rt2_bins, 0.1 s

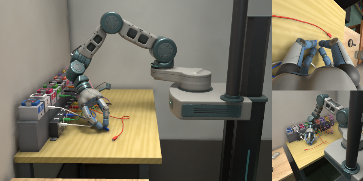R 456 175 31, -50 45 -74, 54 83 13, 15, tips 0 -17 157, 18 0 157, 0 17 158, -17 0 157. Base. Camera 267 1257 479, 5 -96 -27, -100 -5 0

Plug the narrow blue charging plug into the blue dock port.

0 127 129 129 128 128 128 228 128 128 128 128 128 128 128 128 128 128 128 128 128 128 128
